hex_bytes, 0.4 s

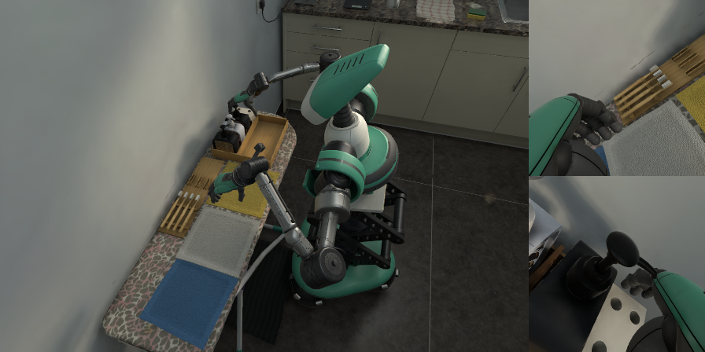R -155 1069 1318, 1 100 5, -95 0 31, 96, tips 15 -21 118, 21 115 119, 4 115 120, -12 119 114, -28 110 98. L -156 897 677, -1 100 0, 95 1 -30, 59, tips 15 -10 124, 21 -84 125, 4 -84 125, -12 -84 122, -28 -86 109. Base. Camera 1903, -4 76 65, 100 5 0

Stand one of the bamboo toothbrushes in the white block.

7E68037938008008000007F680C7FB8008008008008008008017F4809800800800800800800800800800612800800800800800800800800800800800800800800800800800800
